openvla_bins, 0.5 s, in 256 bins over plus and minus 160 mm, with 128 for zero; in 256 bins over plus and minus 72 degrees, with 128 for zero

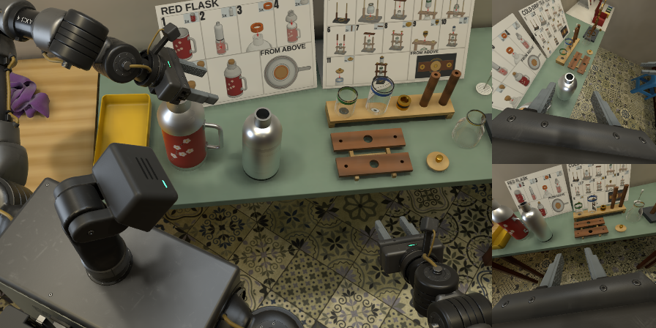R 294 124 1166, -13 -44 89, 99 -15 7, 40. L -83 -162 1180, 73 13 67, 34 79 -51, 68. Base. Camera 1320, 0 -52 -85

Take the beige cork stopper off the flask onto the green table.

73 74 178 130 139 93 94 63 113 188 123 111 123 157 128 128 128
